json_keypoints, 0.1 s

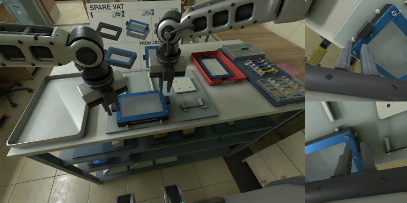R 439 -113 81, 0 0 -100, -10 -100 0, 18. L 374 73 80, 1 0 -100, 45 -89 1, 18. Base. Head -10 50. Camera 115 -13 411, 63 -11 -77, -17 -99 0
{"right": {"points": [438.2, -112.6, 201.2, 440.6, -93.9, 81.1, 436.9, -131.9, 81.2]}, "left": {"points": [373.5, 73.7, 200.3, 382.8, 56.4, 80.4, 365.6, 90.2, 80.2]}, "base": [0.0, 0.0, 0.000], "head": [-0.168, 0.879]}

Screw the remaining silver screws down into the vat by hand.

{"right": {"points": [429.8, -115.9, 201.0, 422.6, -98.3, 81.0, 437.1, -133.5, 81.0]}, "left": {"points": [382.0, 75.4, 200.9, 398.5, 64.7, 81.0, 367.1, 86.0, 80.8]}}
